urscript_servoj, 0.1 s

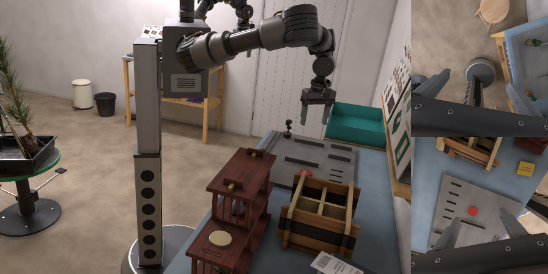R joints 118 41 -122 107 -72 16 58, 512 -326 300, 0 0 -100, -100 -9 0, 74. L joints 149 55 -123 136 -80 34 -166, 359 361 424, 0 0 -100, 50 -87 0, 110. Torso joints 883. Base. Camera -9 -1447 732, 10 91 -40, 100 -9 4
servoj([2.0586, 0.7106, -2.1348, 1.8594, -1.2486, 0.2824, 1.0039]) # right
rq_move(83) # right
servoj([2.5947, 0.9636, -2.1495, 2.3682, -1.4020, 0.5910, -2.9004]) # left
rq_move(0) # left
set_torso([0.883])
set_base([0.000, 0.000, 0.0000])

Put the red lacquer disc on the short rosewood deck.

servoj([2.0592, 0.7149, -2.1356, 1.8611, -1.2480, 0.2809, 1.0017]) # right
servoj([2.5957, 0.9617, -2.1478, 2.3707, -1.4016, 0.5926, -2.8964]) # left
set_base([0.000, 0.000, 0.0952])
